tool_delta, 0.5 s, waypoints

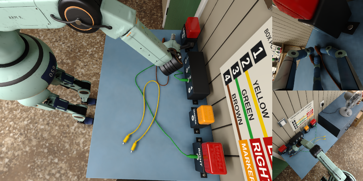R 183 610 528, 20 51 84, -10 86 -50, 21, tips 0 -20 146, 17 8 146, -16 7 146. Base. Camera 628, 0 92 39, 100 0 0

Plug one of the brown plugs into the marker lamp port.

R500504498500500500481t500507497i491497496m509498496 B500500500
